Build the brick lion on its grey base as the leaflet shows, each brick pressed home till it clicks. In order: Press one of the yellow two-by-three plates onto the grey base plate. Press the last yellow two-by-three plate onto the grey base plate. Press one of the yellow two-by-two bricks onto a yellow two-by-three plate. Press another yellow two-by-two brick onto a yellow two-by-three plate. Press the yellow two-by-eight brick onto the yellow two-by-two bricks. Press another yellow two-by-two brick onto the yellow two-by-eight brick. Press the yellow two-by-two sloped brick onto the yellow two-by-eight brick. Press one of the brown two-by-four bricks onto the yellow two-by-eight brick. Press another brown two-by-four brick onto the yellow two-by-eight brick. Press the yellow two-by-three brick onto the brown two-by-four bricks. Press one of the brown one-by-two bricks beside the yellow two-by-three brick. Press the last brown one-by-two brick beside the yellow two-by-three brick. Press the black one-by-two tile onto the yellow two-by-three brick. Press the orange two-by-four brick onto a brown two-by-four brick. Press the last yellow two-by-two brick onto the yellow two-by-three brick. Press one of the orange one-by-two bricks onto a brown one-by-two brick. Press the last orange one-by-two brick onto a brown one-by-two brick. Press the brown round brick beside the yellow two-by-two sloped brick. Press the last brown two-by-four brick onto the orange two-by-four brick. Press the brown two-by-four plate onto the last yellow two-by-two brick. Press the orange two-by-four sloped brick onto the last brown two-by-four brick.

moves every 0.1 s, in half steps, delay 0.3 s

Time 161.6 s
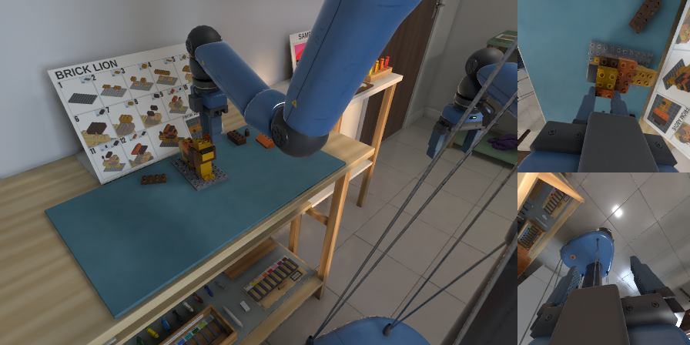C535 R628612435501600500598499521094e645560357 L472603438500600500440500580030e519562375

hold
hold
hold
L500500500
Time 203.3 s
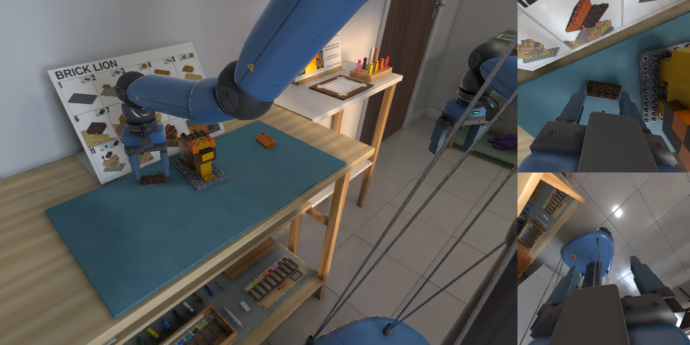C535 R628608435500600500598500521094e645557357 L434625427500600500598500520061e496548381

L500500500500500500460
L500500500500500500460
L500500500500500500460
hold
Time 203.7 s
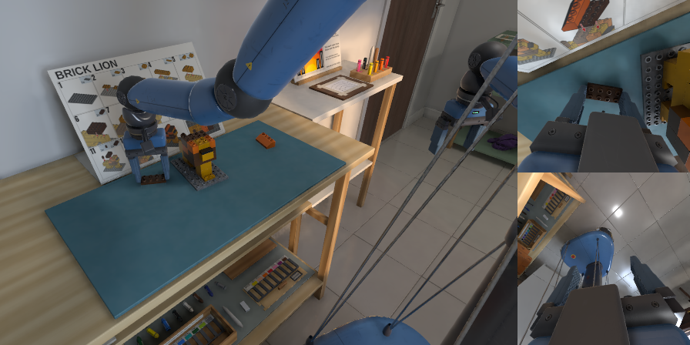C535 R628608435500600500598500521094e645557357 L434628427500600500598500520061e496547381

L500500500500500500460
L500500500500500500490
L500496500500500500490
L500486500500500500490
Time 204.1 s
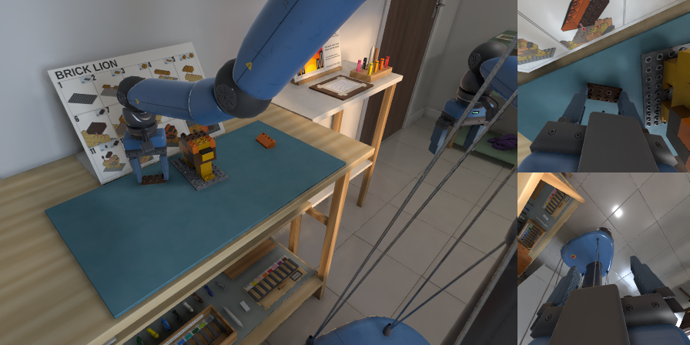C535 R628608435500600500598500521094e645557357 L434628427500600500598500520056e496547381

L500472500
L502460499
L502450499500500500500
L502444499
L500440500
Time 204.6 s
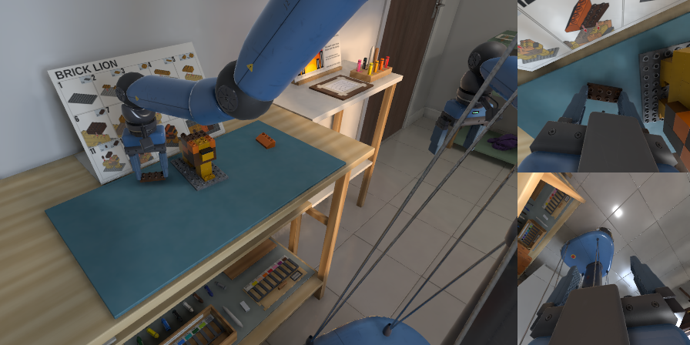C535 R628608435500600500598500521094e645557357 L433625427500600500598500520056e496548381

L504438501500498500500
L511440501500496500500
L530444504500490500500
L550450509499482498500
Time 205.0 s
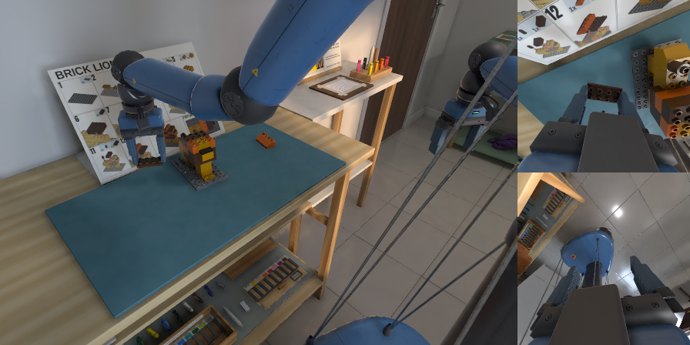C535 R628608435500600500598500521094e645557357 L434612427500600500598500520056e498550380

L565458511499474498500
L576468512499470498500
L583480514500470500500
L580492513500470500500
